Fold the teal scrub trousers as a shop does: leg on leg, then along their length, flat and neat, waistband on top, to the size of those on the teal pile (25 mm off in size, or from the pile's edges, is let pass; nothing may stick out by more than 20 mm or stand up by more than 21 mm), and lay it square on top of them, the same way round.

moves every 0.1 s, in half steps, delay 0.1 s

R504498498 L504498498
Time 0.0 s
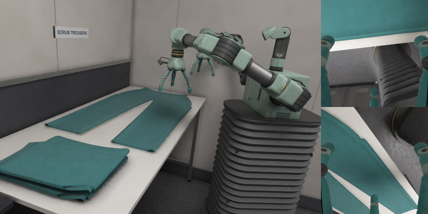C518 R574560637500600500506500400142t500418647i571541647m429541647e633508674 L524566536500600500493500600142t500582647i571459647m429459647e567514480

B504499498
B513496493
B525492486
B537488479
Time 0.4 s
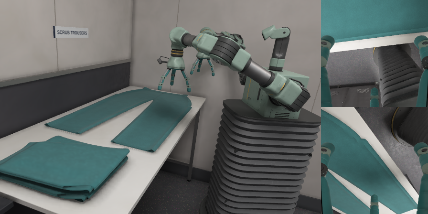C518 R572560639500600500504500400142t500418647i571541647m429541647e630508675 L521565539500600500495500600142t500582647i571459647m429459647e561515483

B546485474
B550483471
B550483471
B547485473
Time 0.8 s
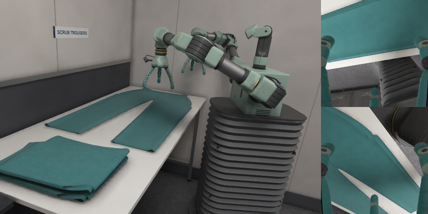C518 R558561651501600500497500400142t500418647i571541647m429541647e621508682 L499567555501600500503500600142t500582647i571459647m429459647e537515496

B539487478
B528491484
R506494495 B516495491
hold
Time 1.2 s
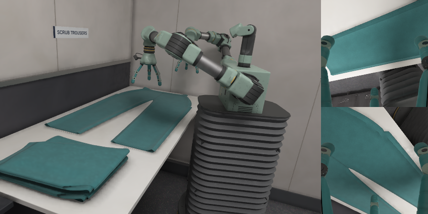C518 R551561659500600500492500400142t500418647i571541647m429541647e616508687 L488566566500600500508500600142t500582647i571459647m429459647e523514504

hold
hold
hold
hold
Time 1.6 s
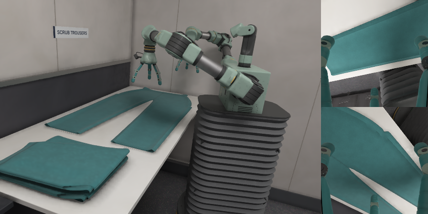C518 R552560658500600500492500400142t500418647i571541647m429541647e616508687 L489566566500600500508500600142t500582647i571459647m429459647e522514504

hold
L501498497
hold
hold
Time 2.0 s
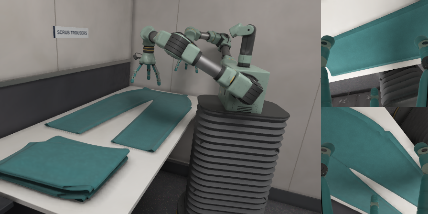C518 R551560658500600500492500400142t500418647i571541647m429541647e616508687 L488566566500600500508500600142t500582647i571459647m429459647e522514504

hold
hold
L500498496
L495498480500506500500
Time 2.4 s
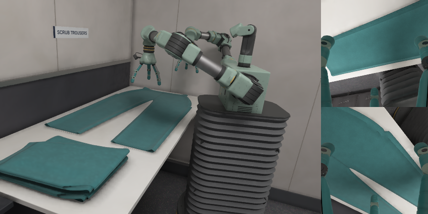C518 R551560658500600500492500400142t500418647i571541647m429541647e616508687 L488566566500600500508500600142t500582647i571459647m429459647e522514504

L489498461500512500500
L482496442500520500500
L477498431500524500500
L470496423500526500500
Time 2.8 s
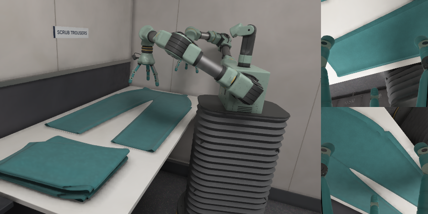C518 R551560658500600500492500400142t500418647i571541647m429541647e616508687 L485566556500600500519500598142t500582647i571459647m429459647e522514498

L468498418500528500500
L467496411500532500500
L467498407501534502500
L464498402501534502500
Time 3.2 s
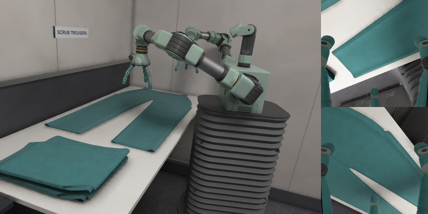C518 R551560658500600500492500400142t500418647i571541647m429541647e616508687 L479566543500600500535500594142t500582647i571459647m429459647e523514489

L463498400500534500500
L461498399500534500500
L461498399500536500500
L461498401500536500500
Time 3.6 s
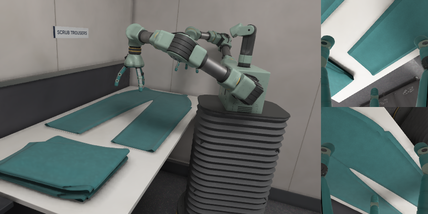C518 R551560658500600500492500400142t500418647i571541647m429541647e616508687 L472566526500600500554500584142t500582647i571459647m429459647e525515480

L464498402500534500500
L466498405498532501500
L469498411498532501500
L470498417498530501500
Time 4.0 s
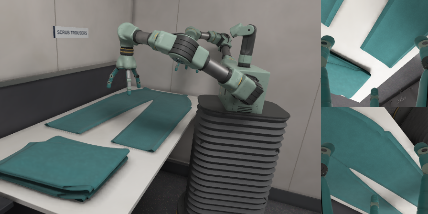C518 R551560658500600500492500400142t500418647i571541647m429541647e616508687 L465566510500600500570500572142t500582647i571459647m429459647e526516474

L473498424500526500500
L476498434500524500500
L480498443500520500500
L488498463
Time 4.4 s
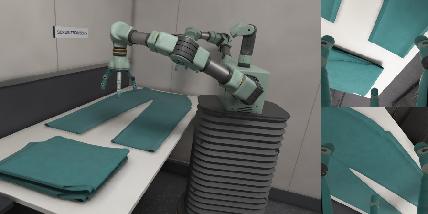C518 R551560658500600500492500400142t500418647i571541647m429541647e616508687 L461566498501600500580499560142t500582647i571459647m429459647e526517473

hold
hold
hold
hold
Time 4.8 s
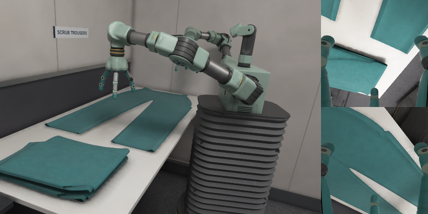C518 R551560658500600500492500400142t500418647i571541647m429541647e616508687 L460566496500600500581500558142t500582647i571459647m429459647e526517473

hold
L504496498
L505496497
hold
hold
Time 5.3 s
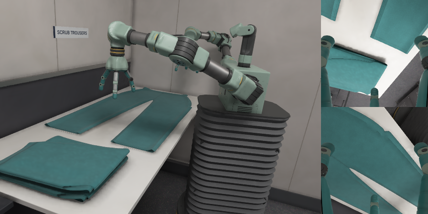C518 R551560658500600500492500400142t500418647i571541647m429541647e616508687 L460566496500600500581500558142t500582647i571459647m429459647e526517473

hold
B500501499
B502506490
B505516473
B509527454
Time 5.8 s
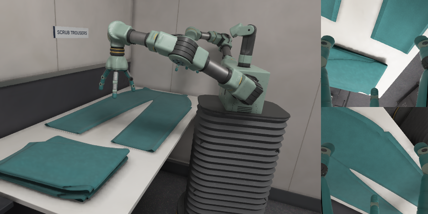C518 R555560659500600499487499401142t500418647i571541647m429541647e619508684 L456565501500600500584500555142t500582647i571459647m429459647e523517473

B512535441
B514538436
B513536439
B510529451
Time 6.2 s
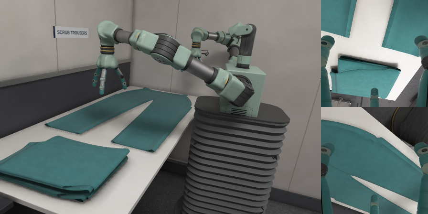C518 R565560653500600500473500404142t500418647i571541647m429541647e634508669 L443566511501600500591499542142t500582647i571459647m429459647e504517476

B506518468
hold
hold
hold
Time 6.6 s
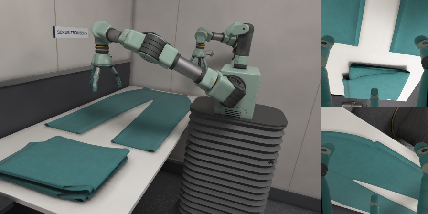C518 R569560652500600500467500406142t500418647i571541647m429541647e639508663 L440566518500600500593500536142t500582647i571459647m429459647e498517478

hold
hold
hold
hold
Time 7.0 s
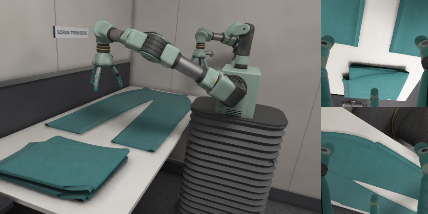C518 R569560652500600500467500406142t500418647i571541647m429541647e639508663 L440566518500600500593500536142t500582647i571459647m429459647e498517479

hold
hold
hold
R503498501500502500500
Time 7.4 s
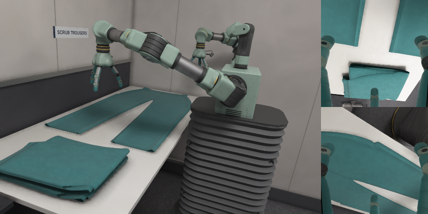C518 R569560652500600500467500406142t500418647i571541647m429541647e639508663 L440566518500600500593500536142t500582647i571459647m429459647e498517479

R504498504501506502500
R506498513499510503500
R510498520500516504500
R514500529498520505500
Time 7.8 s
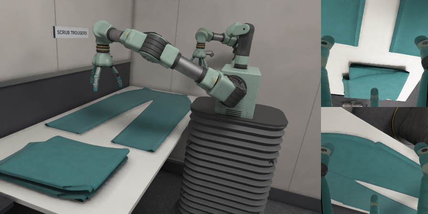C518 R570560655498600500461499408142t500418647i571541647m429541647e640510664 L440566518500600500593500536142t500582647i571459647m429459647e498517479

R517502534498526505500e524520504
R520506539496530506500e527524504
R522508545496534506500e529526504
R524512548495536507500
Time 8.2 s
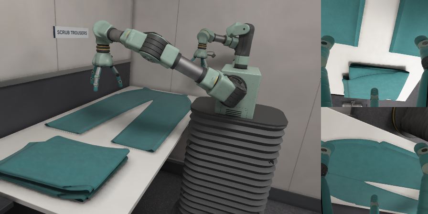C518 R573561661495600498447495415142t500418647i571541647m429541647e646514665 L440566518500600500593500536142t500582647i571459647m429459647e498517479

R524518553493540508500
R525524555493544508500
R525530555492544506500
R522534554489546505500e521558514
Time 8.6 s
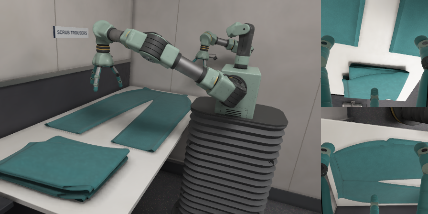C518 R577566671489599495428489431142t500418647i571541647m429541647e652523666 L440566518500600500593500536142t500582647i571459647m429459647e498517479

R519540551488546504500e513564518
R513546549487546502500e505568520
R510552547487544500500e501570520
R504556543487542500500e490568521
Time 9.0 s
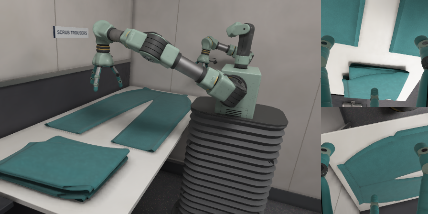C518 R579574680485598491413482455142t500418647i571541647m429541647e654534669 L440566518500600500593500536142t500582647i571459647m429459647e498517479

R496556538487542497500e484566521
R490556534488540495500e473562522
R481554530488538495500e465558524
R476552528490536494500e461556524
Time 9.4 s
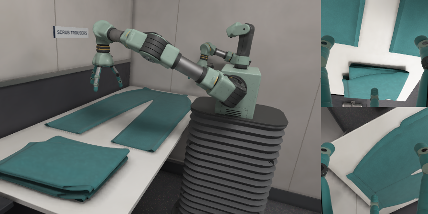C518 R577584687484598486404481479142t500418647i571541647m429541647e651545672 L440566518500600500593500536142t500582647i571459647m429459647e498517479

R471548523494534492500e454548525
R468542521495530489500e448540522
R464534518498528487500
R464528518501528488500
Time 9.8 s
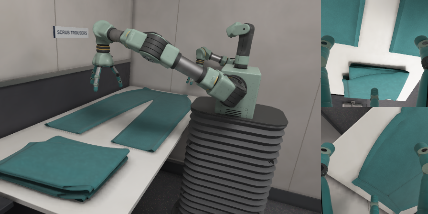C518 R572592691487598485401486499142t500418647i571541647m429541647e644552676 L440566518500600500593500536142t500582647i571459647m429459647e498517479

R464520518503526487500
R467514519504526489500e446512513
R469508518505524488500e448500513 Le496500506
R470502517508522489500e453492508
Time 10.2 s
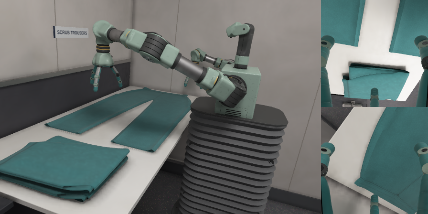C518 R566596695492599488401493514142t500418647i571541647m429541647e635554678 L440566518500600500593500536142t500582647i571459647m429459647e498516478

R473496518511520490500e454488507 L503500496e497504508
R476490519511520490500e456484506 Le498506510
R481490516512518492500e464486505
R485488514510516493500e468486503
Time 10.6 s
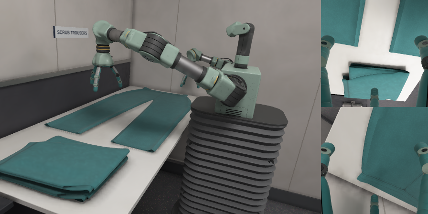C518 R562596698497600494403498525142t500418647i571541647m429541647e629552679 L440566518500600500593500536142t500582647i571459647m429459647e498517478

R488488513508512494500e472490503
R491488509506510495500e476488501
R495490507505508497500e485492501
R497492504504506498500e485492501
